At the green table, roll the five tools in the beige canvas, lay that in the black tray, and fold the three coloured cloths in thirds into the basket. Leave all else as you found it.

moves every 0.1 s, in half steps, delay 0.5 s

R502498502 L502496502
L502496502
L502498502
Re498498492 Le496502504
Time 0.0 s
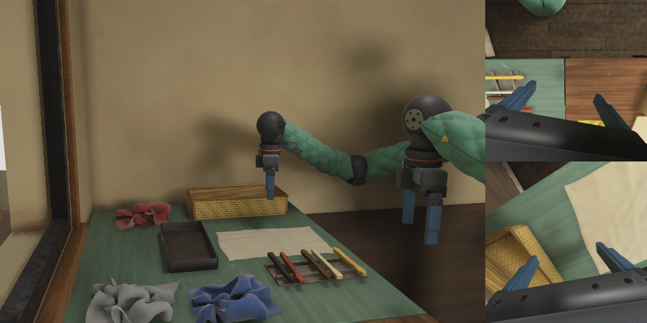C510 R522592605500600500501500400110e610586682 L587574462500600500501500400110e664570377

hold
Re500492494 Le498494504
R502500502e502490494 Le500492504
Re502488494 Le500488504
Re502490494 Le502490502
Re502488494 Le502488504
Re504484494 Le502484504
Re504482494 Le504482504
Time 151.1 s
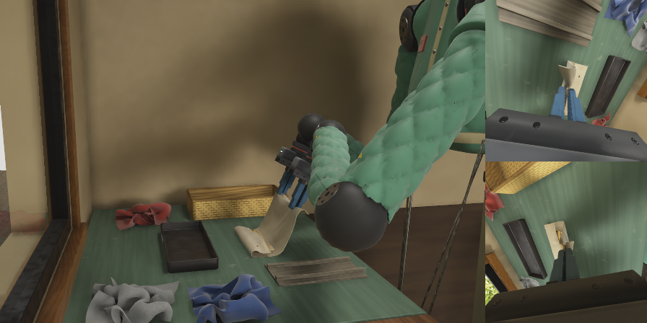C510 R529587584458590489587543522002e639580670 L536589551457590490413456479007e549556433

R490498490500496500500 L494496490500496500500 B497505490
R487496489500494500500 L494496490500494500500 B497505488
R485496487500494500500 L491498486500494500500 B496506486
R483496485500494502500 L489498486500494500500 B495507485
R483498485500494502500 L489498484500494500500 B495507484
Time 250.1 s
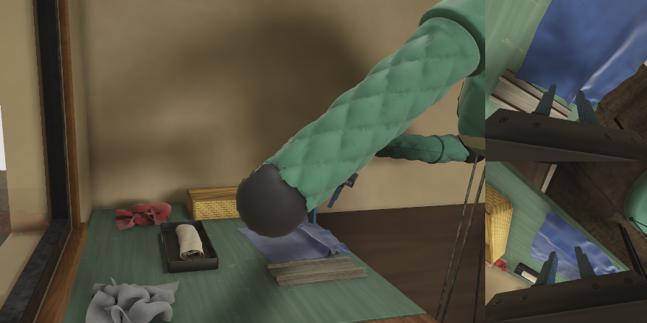C510 R563597594459591490583532455034e700560650 L542598548500600500572500569039e517548425

R505502474495522488500 L474500499500466500500
R505502472495522488500 L474500499500464500500
R505502474495522488500 L476502499500464502500
R505502472497522488500 L474502499500464502500
R503504474497522488500 L474504499500464500500
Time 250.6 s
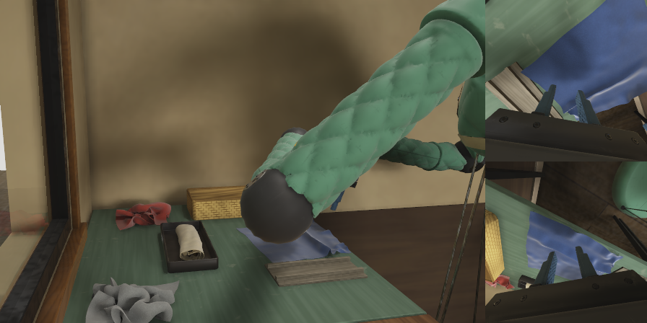C510 R564597587468594492575520437037e695567643 L535599548500600500545500589039e519550424

R503506472497522488500 L474504499500466500500
R503506474498522490500 L476504501500466500500
R503506472498522490500 L476504501500464502500
R501508474498522490500 L476506501500464502500e514520507
R501510472500520490500 L478508501500466500500
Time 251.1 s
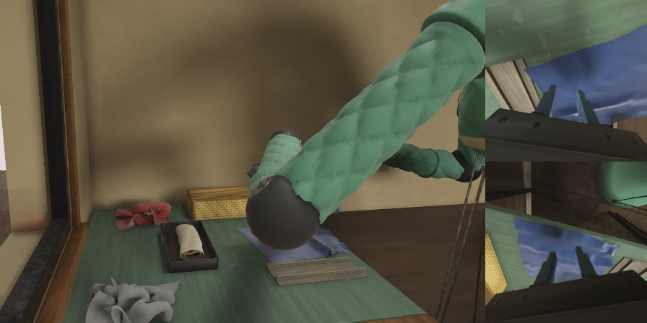C510 R565599580477597494562510422037e689574635 L528600548500600500514500599039e521552423

R501510474500520490500 L480510501500466500500
R501510474500522490500 L476510503500464500500
R501508480500516492500 L484510501500472500500
R503504488500508496500
L500498500
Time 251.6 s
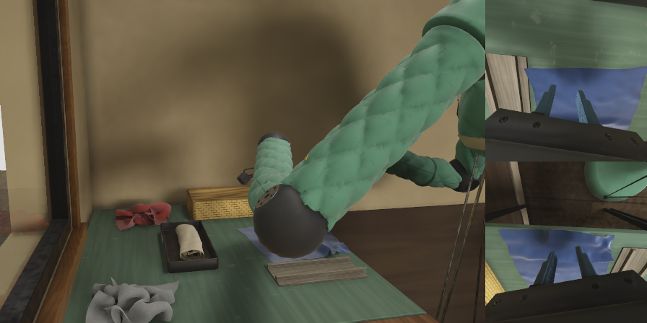C510 R565601573485599496547504412037e684580626 L521602548500600500483500598039e525556423

L502496502500500502500
hold
hold
hold
hold
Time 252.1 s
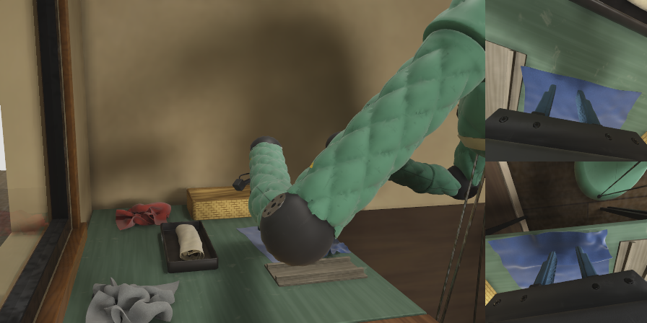C510 R565603569490599497536501407037e681583620 L517604548501600500464500593039e527558423

R502498504 L504496502
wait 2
L502496502
hold
R504500498 L502500500
R506514494502506494500 L504512496
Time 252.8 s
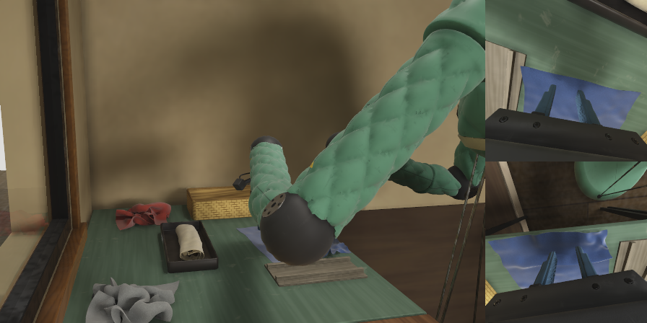C510 R565603569490599497536501407037e681583620 L517604548500600500464500593039e527558423

R509528488503510488500 L506524492
R509534486503510488500 L504530492
R508530490502508492500 L504528494
R506528494502506494500 L504524496
R504524498502504496500 L504524498
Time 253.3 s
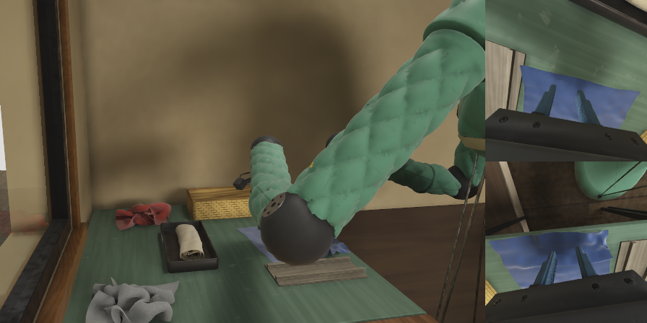C510 R565604569490600497536501407037e681584619 L517604549500600500464500593039e527558423

R504522498500504498500 L502522500
R504520498 L502520500
hold
R502502500 L504502500
hold
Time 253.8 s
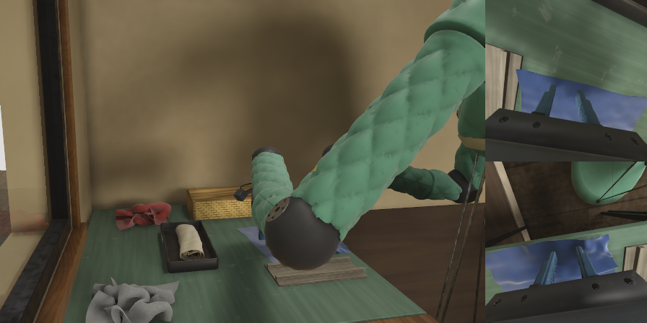C510 R567612566499600500529500404037e680586615 L518612547500600500464500593039e529560422

hold
R502498502
R502502502 L502502500
R502506502500500498500 L502506500
R502508502 L502508500
L502506500500500500497
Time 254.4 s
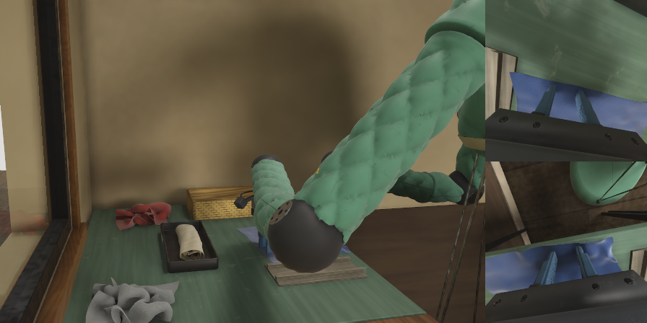C510 R567616566500600500527500404037e681586614 L518616547500600500464500593039e530560422

R502504500 L502506500500500500509
L502504502
hold
L502504500
R502502502
R502502500500500502496 L502504500500500500496
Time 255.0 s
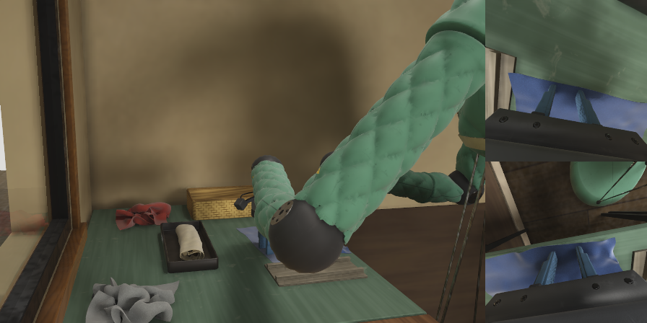C510 R567617566501600500527500404037e680586614 L518617547500600500464500593036e530560422

L502502500
L502502500500500500497
hold
hold
hold
hold
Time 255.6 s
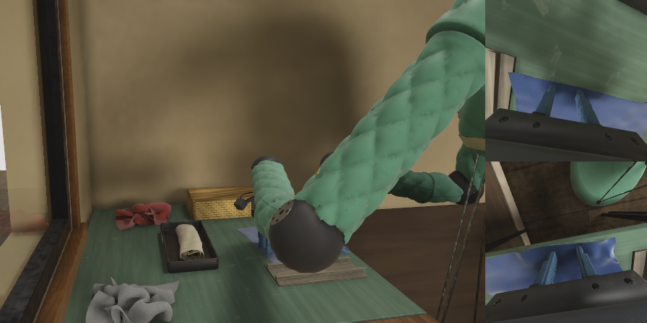C510 R566617566500600500527500404033e680586614 L518617547500600500464500593034e530560422

L502504500
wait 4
L502502500
hold
hold
hold
L504504498
hold
R502504500
L502502500
hold
R502502502 L502504500
R502502502500500500500
hold
hold
hold
R502504500
hold
R502502500
L502502500
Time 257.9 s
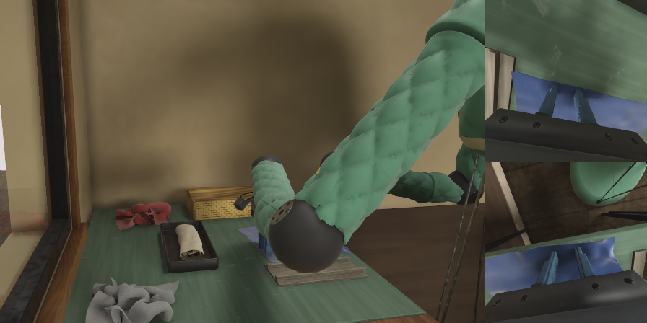C510 R566617566500600500528500404033e680586614 L518617547500600500464500593032e530560422

hold
hold
L502504500
hold
hold
hold
R502504500
L502502500
hold
R502502500 L502504500
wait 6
R502504500 L502502500
hold
L502504500
R502502500
R502502500500500500496 L502504500500500502496
hold
R502502500500500500497 L502502500500500500496
L502504500500500500496
hold
hold
R504504500500500502496 L504502500500500500496
hold
R504502502500500500497 L502504500500500500497
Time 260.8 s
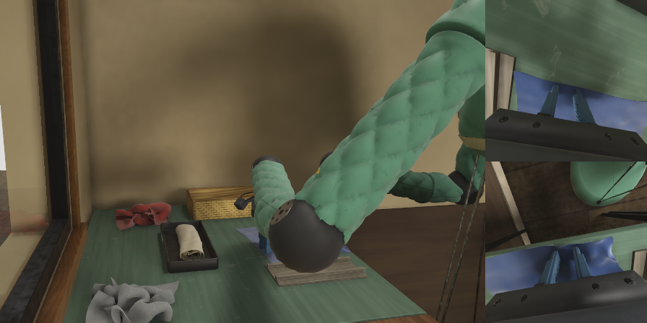C510 R566617566501600500528500404026e680586614 L518617547500600500464500593028e530560422

hold
R502504500500500500496 L502504500500500500496
hold
R502502500 L502502500500500500497
hold
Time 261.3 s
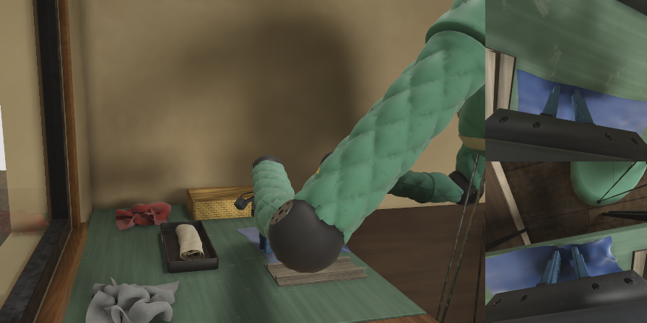C510 R566617566500600500528500404020e680586614 L518617547500600500464500593021e530560422

R502504500500500500496 L502504500500500500496
hold
R504502500500500500497 L502504500500500500497
hold
R502502502500500500497 L502502500500500500497
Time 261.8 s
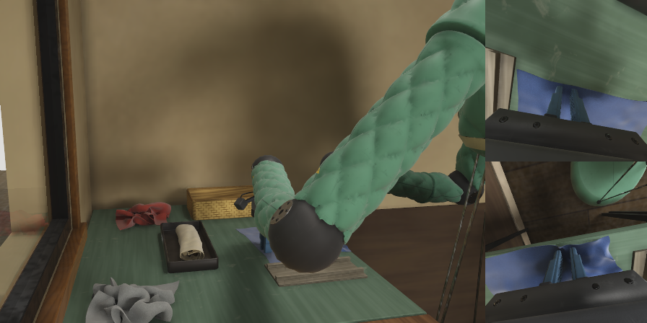C510 R566617566500600500528500404016e680586614 L518617547500600500464500593016e530560422

hold
R504504500500500500497 L502504500500500500497
hold
R504502500
hold
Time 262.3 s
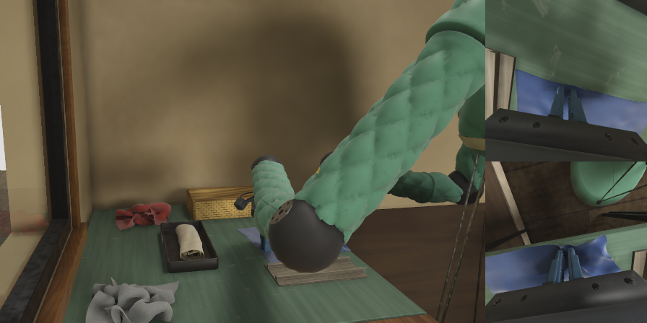C510 R566617566501600500528500404003e680586614 L518617547500600500464500593004e530560422

hold
R504504500500500500505
hold
hold
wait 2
L504494498
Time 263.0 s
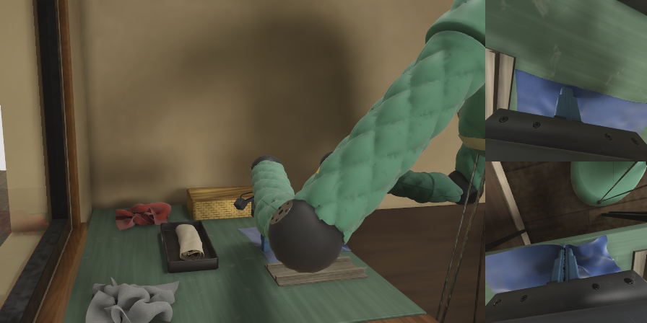C510 R566617567500600500528500404001e680586614 L518617547500600500464500593000e530560422

L504488498498500500519
L502488500
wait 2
L502496500502500500518
hold
L500498500
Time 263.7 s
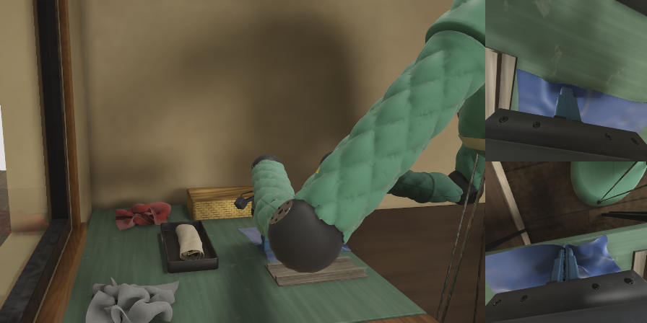C510 R566617567501600500528500404002e680586614 L518616547500600499464501593000e529560422

hold
L502498502498500500519
L502496502
L500496500
hold
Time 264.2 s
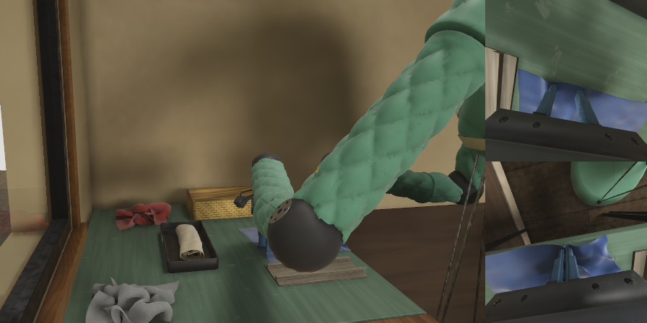C510 R566617567500600500528500404002e680586614 L518615547500600500464500593037e529560421

L502498500
L502500500
L502502500
L502502500
L502502502
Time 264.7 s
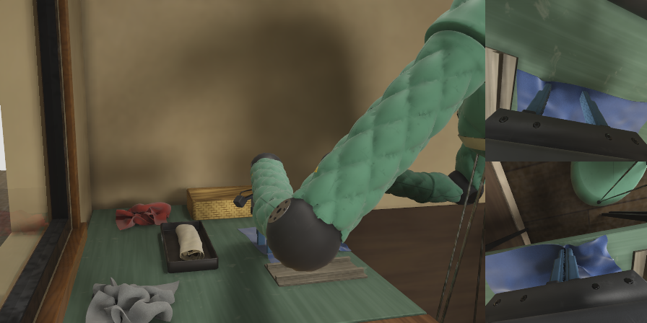C510 R566617567500600500528500404002e680586614 L517615547500600499464501593056e529560422

hold
L500498500
hold
L502498500
hold
